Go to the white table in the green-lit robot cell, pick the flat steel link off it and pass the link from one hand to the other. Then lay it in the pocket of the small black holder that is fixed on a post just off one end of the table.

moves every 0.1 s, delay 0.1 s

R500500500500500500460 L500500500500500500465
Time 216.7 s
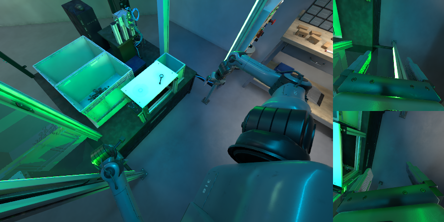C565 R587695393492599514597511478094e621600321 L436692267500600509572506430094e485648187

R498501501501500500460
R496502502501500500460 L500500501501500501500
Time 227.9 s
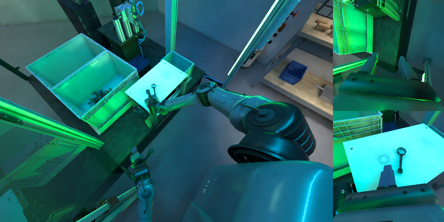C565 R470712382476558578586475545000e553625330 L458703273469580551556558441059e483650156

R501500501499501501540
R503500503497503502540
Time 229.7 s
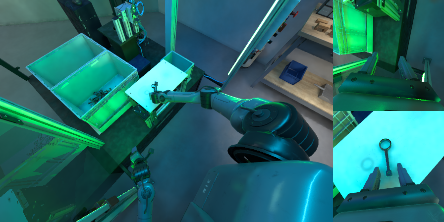C565 R479720391486576563598500521048e556628327 L458703273469580551556558441059e483650156

hold
hold
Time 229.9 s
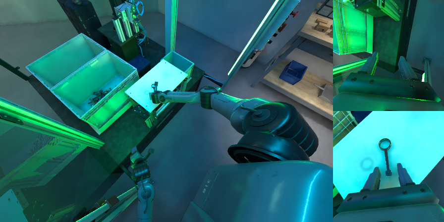C565 R479720391486576563598500521048e556628327 L458703273469580551556558441059e483650156

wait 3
R500500500500500500460
R500500500500500500460
R500500500500500500460
hold
hold
R500500500500500500460
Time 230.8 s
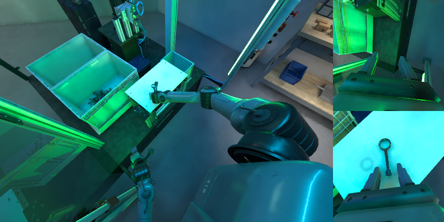C565 R479720391486576563598500521040e556628327 L458703273469581551556558441059e483650156

hold
hold
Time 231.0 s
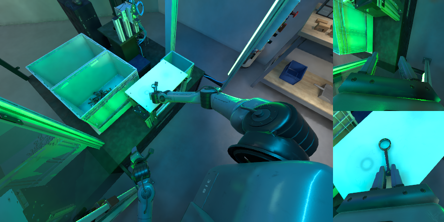C565 R479720391486576563598500521016e556628327 L458703273469581551556558441059e483650156

R500498500
R500496500
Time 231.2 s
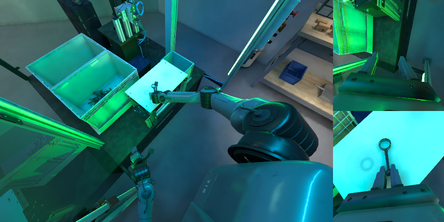C565 R479720391486576563598500521016e556628327 L458703273469581551556558441059e483650156

R498490499 L500501501500501501500
R496483497501498499500 L500503501500501502500
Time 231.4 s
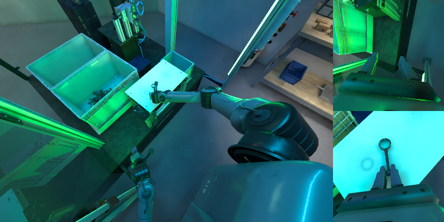C565 R479719391486576563598500521016e557628327 L458703273469581551556558441059e483650156

R491481492504496498500 L499503501500501502500
R486486485506493497500 L500503502500502501500
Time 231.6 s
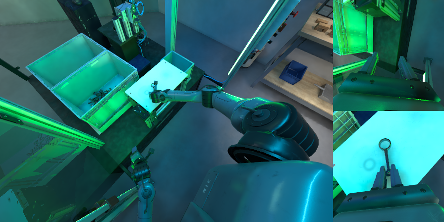C565 R478716391486576564598500522016e559627328 L458704273469580551555559441059e482650156

R480493479508491496500 L499502501499502501500
R478498477509489496500 L499502501
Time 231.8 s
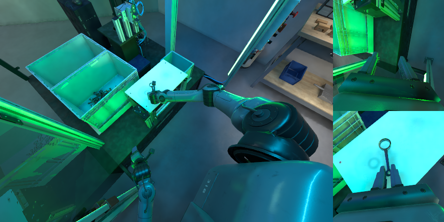C565 R476712388485573566596496527016e559626329 L458704274469580552554560440059e482649156

R477501476509488497500 L500502502500501501500
R480502478509487498500 L501502502
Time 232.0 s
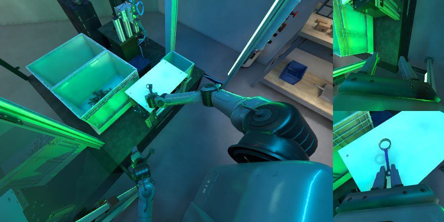C565 R471712382481569570594491534016e557626329 L458705274469580551553559439059e482650157

R483501481509488498500 L500501502500501501500
R486501484508489498500
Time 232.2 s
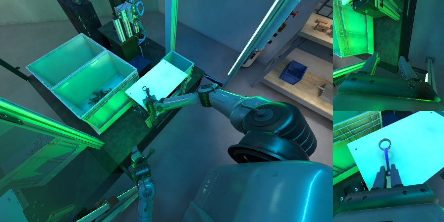C565 R466712377475565572590487542016e554625329 L458705274468580551552560439059e482650157

R489500488505492499500 L500501501
R494500493503495500500 L500501501
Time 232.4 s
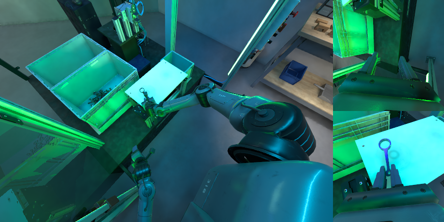C565 R463712374470561574586483549016e551625329 L458705275468579552551560439059e481650158

R498500497
hold
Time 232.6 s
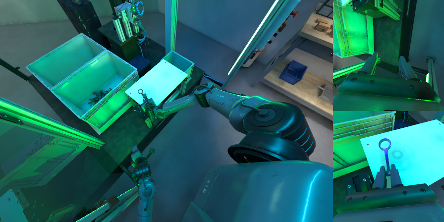C565 R462712372467559574584482552016e551625329 L458706275468580552551560439059e482650158

R500500500
hold
hold
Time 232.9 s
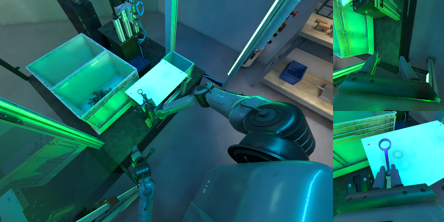C565 R461712372467559574583482552016e551625329 L458705275468580552551560439059e481650158

B499500497
B496500488
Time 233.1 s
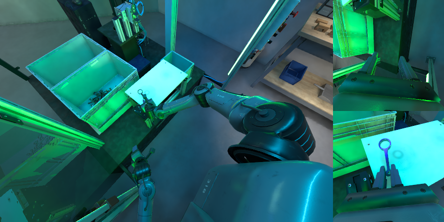C565 R461712372467559574583482552016e550625329 L458705275468580552551560439059e482650158

B491500475
B486501462
